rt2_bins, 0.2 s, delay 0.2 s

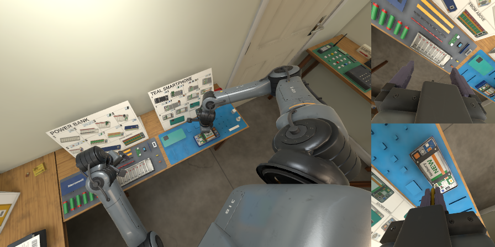R 305 -358 92, 0 0 -100, -68 74 0, 12. L 495 87 221, 0 0 -100, 0 -100 0, 94. Base. Head -52 66. Camera 197 -47 901, 25 -32 -91, -79 -62 0

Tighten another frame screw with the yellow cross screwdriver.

0 128 128 126 128 128 127 233 128 128 128 128 128 128 0 128 128 128 128 128
